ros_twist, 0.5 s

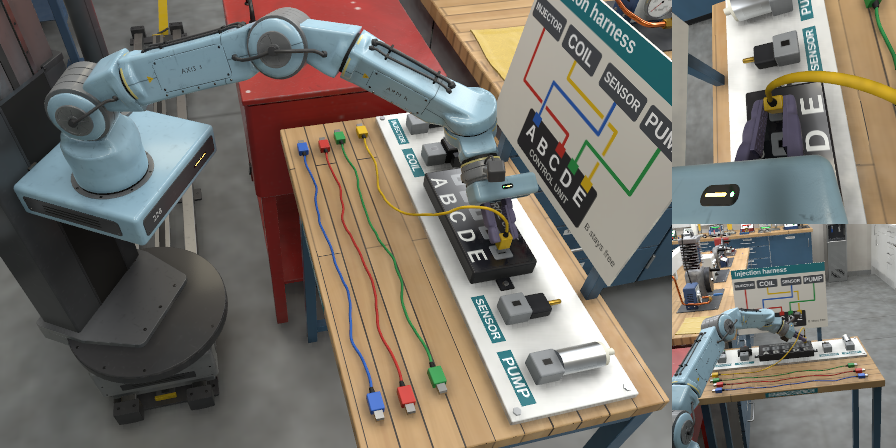R 835 -41 80, 45 -69 -57, -84 -54 -1, 19. Base. Camera 785 -687 744, -22 64 -73, 95 33 1

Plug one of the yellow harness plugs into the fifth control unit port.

twist: {linear: {x: 0.000, y: 0.000, z: -0.039}, angular: {x: 0.00, y: 0.00, z: 0.00}}
gripper: {position: 0.000}
cmd_vel: {linear: {x: 0.000, y: 0.000}, angular: {z: 0.000}}
